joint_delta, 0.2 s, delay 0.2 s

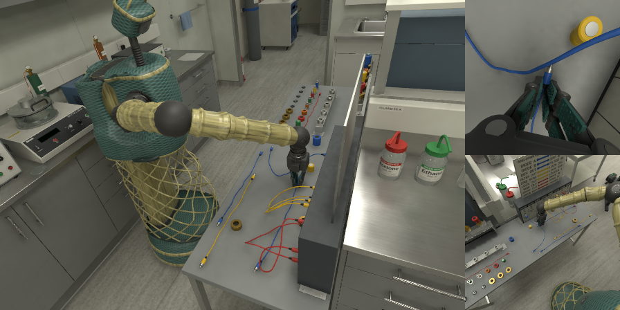R joints 116 35 45 91 -65 -60 -41, 825 -236 20, 1 4 -100, 99 -15 0, 11. Torso joints 614. Camera 915 -1163 875, -30 74 -60, 95 28 -12

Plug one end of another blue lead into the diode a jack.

R556519517520520446500489
